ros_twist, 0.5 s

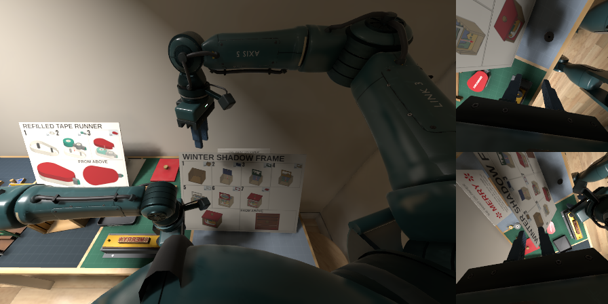R 452 -51 341, 0 0 -100, -83 56 0, 26. L 301 61 118, 0 0 -100, -99 11 0, 42. Base. Head -17 43. Camera 109 -24 609, 70 -21 -68, -29 -96 0

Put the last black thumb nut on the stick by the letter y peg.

right_twist: {linear: {x: 0.000, y: 0.000, z: 0.000}, angular: {x: 0.00, y: 0.00, z: 0.00}}
right_gripper: {position: 0.026}
left_twist: {linear: {x: -0.033, y: -0.081, z: -0.018}, angular: {x: -0.01, y: 0.00, z: 1.64}}
left_gripper: {position: 0.042}
cmd_vel: {linear: {x: 0.000, y: 0.000}, angular: {z: 0.000}}
head: {pan: 0.00, tilt: 0.00}
